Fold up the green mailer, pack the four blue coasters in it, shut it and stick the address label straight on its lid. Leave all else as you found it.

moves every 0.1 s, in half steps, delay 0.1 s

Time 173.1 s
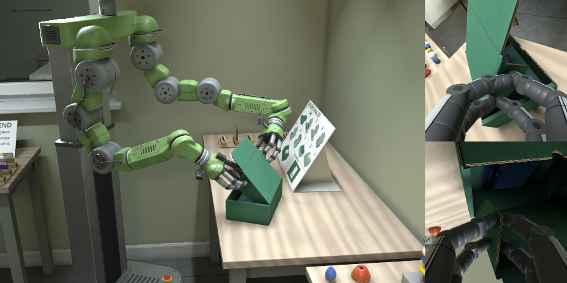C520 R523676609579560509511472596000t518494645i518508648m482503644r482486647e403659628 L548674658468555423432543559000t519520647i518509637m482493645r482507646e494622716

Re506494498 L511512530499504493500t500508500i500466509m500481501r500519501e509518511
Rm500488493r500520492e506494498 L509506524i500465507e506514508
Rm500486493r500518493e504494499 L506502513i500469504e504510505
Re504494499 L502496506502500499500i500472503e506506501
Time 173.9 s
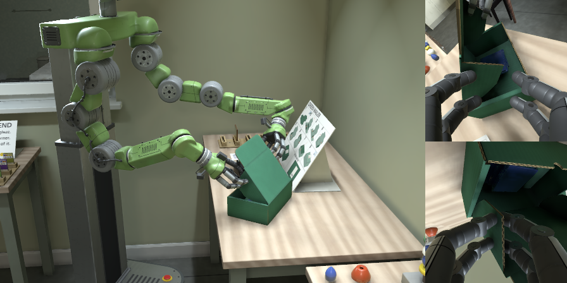C520 R523676610579561510509472596000t518495645i518508648m482506645r482489647e403657628 L552675665468555423433544560044t519527647i518467646m482473646r482527647e497624718

Li500492502
L497496497i500495502
Li500496502
L499496498i500498502
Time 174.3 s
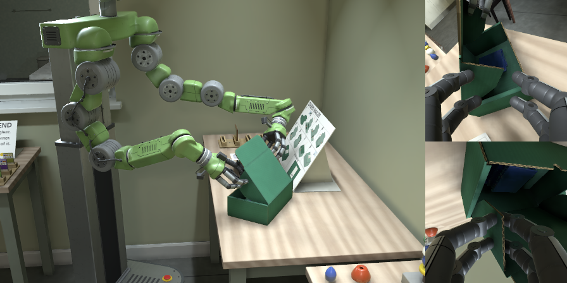C520 R523676610579561510509472596000t518495645i518508648m482506645r482490647e403657628 L552675666467556424433543561046t519527647i518465647m482473646r482527647e497624719

Re504498499 L505498516i500499501e508502507
Re504496499 L514498530i500499501e516500513
R500502503500498500500 L527500517508500494500i500503500
Rt500506497r500514494 L535500492515500490500i500507499
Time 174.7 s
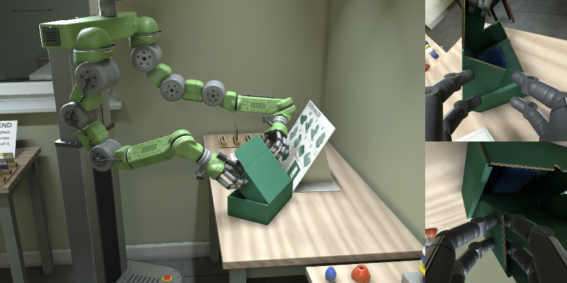C520 R523676610579561510509473596000t518495645i518508648m482507645r482491646e403656628 L555675669468557425434543561045t519527647i518465648m482473646r482527647e500623720

L537502475520502489500i500507498
L536500471520502489500
L533500471518502488500i500503499
L525500470517500489500
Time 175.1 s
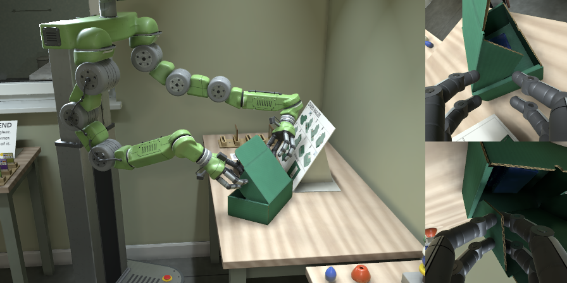C520 R523676610579561510509473596000t518494644i518508648m482507645r482491646e403656628 L563676664471569433438540568039t519527647i518472647m482473646r482527647e506617715

L506500469
Rm500483491r500513495 L490498469
L488500482
L494498492
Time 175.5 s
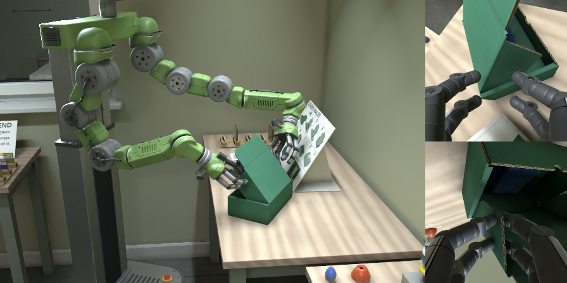C520 R523676610578561510508473596000t518494644i518508648m482507645r482491646e403656628 L564676659473572436439538569038t519527647i518473647m482473646r482527647e506617711

hold
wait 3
Rt500506498m500482490 L496496501
L493494501
hold
